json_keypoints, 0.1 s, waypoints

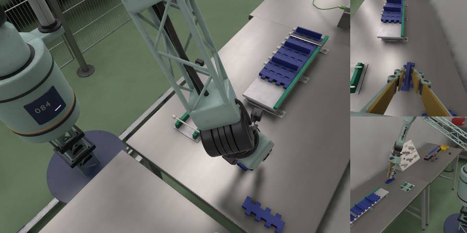R 833 306 69, 6 51 -86, 99 -12 -1, 30. Camera 938 -114 779, -44 41 -80, 76 64 -8
{"arm": {"points": [826.7, 245.1, 172.2, 808.4, 309.3, 69.4, 858.3, 303.3, 69.1]}}

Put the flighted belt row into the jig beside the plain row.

{"arm": {"points": [826.2, 245.0, 156.2, 808.4, 309.2, 53.3, 858.3, 303.2, 53.2]}}
